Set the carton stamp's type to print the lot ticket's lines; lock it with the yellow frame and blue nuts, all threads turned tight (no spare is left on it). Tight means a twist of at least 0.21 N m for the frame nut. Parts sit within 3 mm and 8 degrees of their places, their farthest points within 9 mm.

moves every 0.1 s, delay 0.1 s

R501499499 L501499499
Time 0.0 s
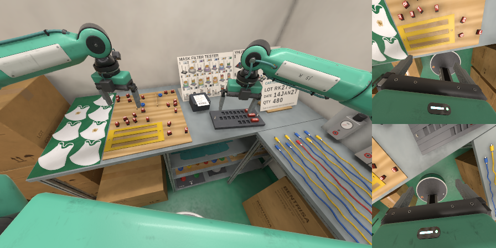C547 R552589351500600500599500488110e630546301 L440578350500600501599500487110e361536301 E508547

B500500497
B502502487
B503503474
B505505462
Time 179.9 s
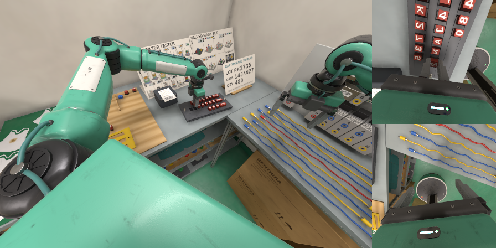C551 R593586324500600500588500452110e646545248 L515628391500600500537500407019e429547364 E529551

hold
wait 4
L499499499
L498499499
hold
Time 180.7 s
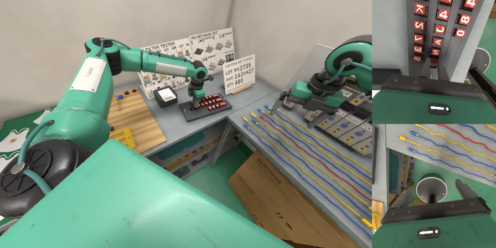C551 R593586324500600500588500452110e646545248 L515629392500600500537500407019e429548364 E529551

hold
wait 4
L500500499
L501502499
L501504498
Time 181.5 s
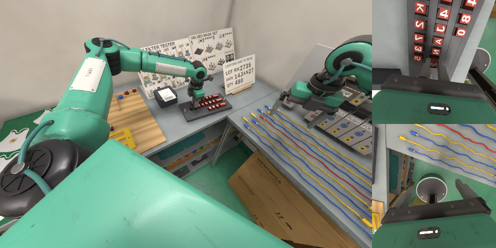C551 R593586324500600500588500452110e646545248 L515629392500600500537500407019e429548364 E529551

L500504498
L499504499
L499504499
L500504499
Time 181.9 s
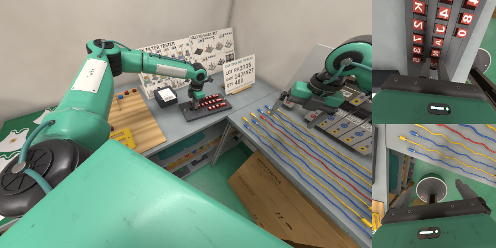C551 R593586324500600500588500452110e646545248 L515631392500600500537500407019e430549364 E529551

L500504499
L500503499
hold
hold
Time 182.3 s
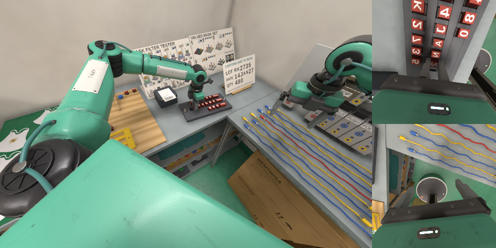C551 R593586324500600500588500452110e646545248 L515633392500600500537500407019e430550364 E529551

hold
hold
L500500499
hold
hold
L500500499500500500513
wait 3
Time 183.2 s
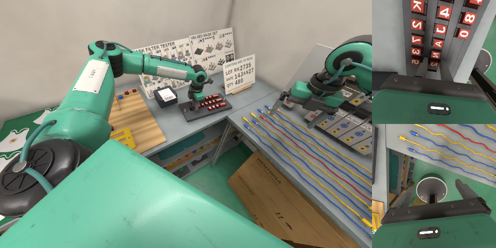C551 R593586324500600500588500452110e646545248 L515633391500600500537500407032e430550364 E529551

L500496499
L500492499
L496485497
L491479493500498500500
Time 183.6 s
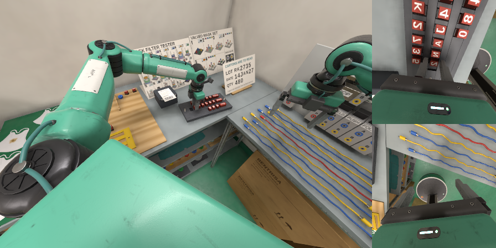C551 R593586324500600500588500452110e646545248 L515631391500600500537500407032e430550364 E529551

L478479487500495500503e477490494
L460487477500492500500e461493489
L446494472500489500500e446496482
L438498471500486500500e440501476
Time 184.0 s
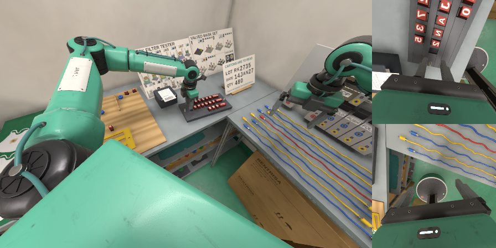C551 R593586324500600500588500452110e646545248 L499625383500600501547501412035e412546359 E529551

L437499474500485500500e442504472
L438499479499485500500
L440500484499486501500
L441499490500486501500
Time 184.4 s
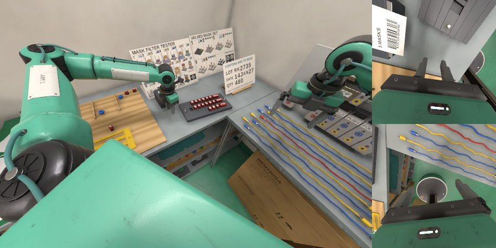C551 R593586324500600500588500452110e646545248 L476625375501600500563500423035e393547349 E529551

L443499495500486501500
L445499500500485500500
L447499506500485500500
L449499511500485501500
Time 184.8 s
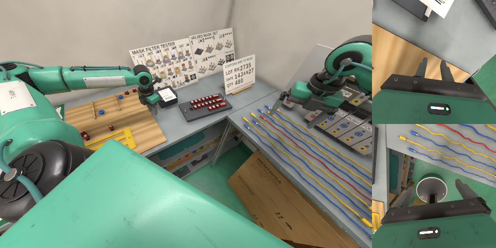C551 R593586324500600500588500452110e646545248 L449625375501600501580500440035e370555328 E529551

L452499517499486501500
L454499522500486500500
L455499527500486500500
L456499532500486501500
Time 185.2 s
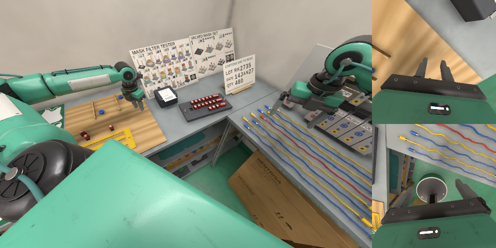C551 R593586324500600500588500452110e646545248 L431625382501600500590499456035e364557320 E529551

L458499538500485501500
L460499543501485501500
L462498549501486501500
Re499502501 L464498555501486501500e520490529
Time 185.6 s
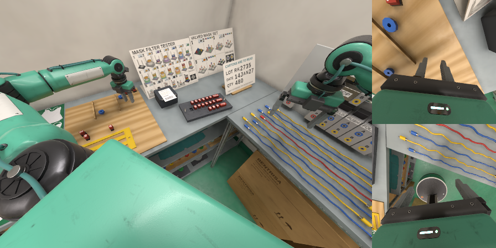C551 R593586324500600500588500452110e646545248 L413625400500600500597500476035e364557320 E529551

L467499558501486500500e528486536
L471498559501487500500e534488540
L477502550501489501500
L487507534501493501500
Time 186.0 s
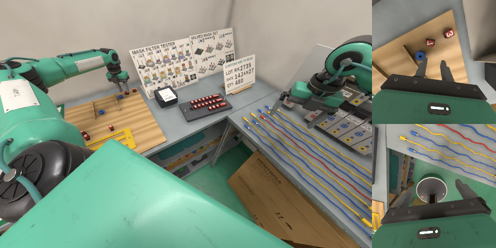C551 R593586324500600500588500452110e646545248 L399625424501600499600499496035e374552333 E529551

L494508518502497501500
L498507506
L500504501
L502500499500500500500
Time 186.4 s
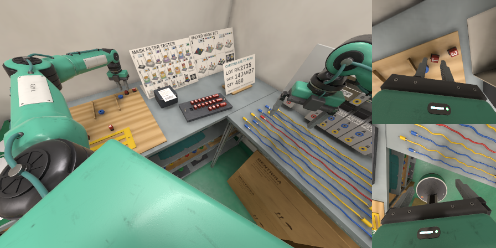C551 R593586324500600500588500452110e646545248 L396629431500600500600500501035e382553340 E529551

hold
hold
hold
hold
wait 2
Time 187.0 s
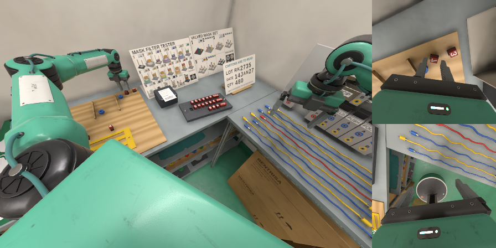C551 R593586324500600500588500452110e646545248 L396629431500600500600500501035e382553341 E529551

L501497498
hold
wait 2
L501502499
L501505499
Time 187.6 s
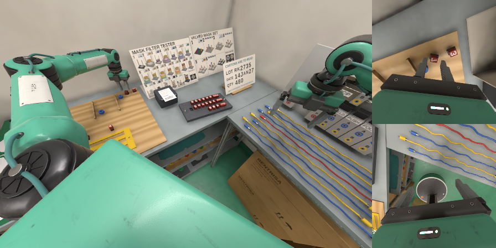C551 R593586324500600500588500452110e646545248 L397629431500600500600500501035e382553341 E529551

L501507499
L501507499500501500500
L500506499
L500504498
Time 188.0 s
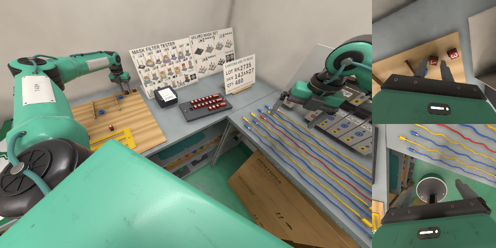C551 R593586324500600500588500452110e646545248 L397632431500600500600500500035e383554342 E529551

hold
L500500498
L500499499
L500498499500500500465
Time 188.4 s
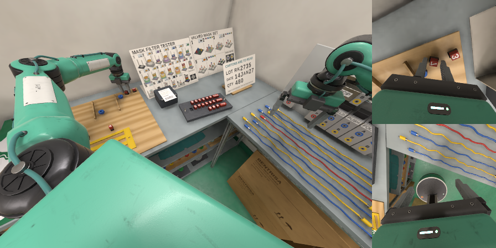C551 R593586324500600500588500452110e646545248 L397634431500600500600500500035e383554342 E529551

hold
hold
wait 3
L501495498
L501489498
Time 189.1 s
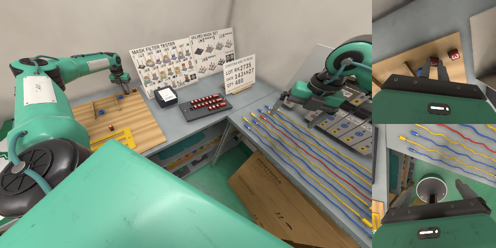C551 R593586324500600500588500452110e646545248 L397633431500600500600500500019e383554342 E529551

L502477496
L505467492501502500500
L514462477500506500500
L524463462500510500500
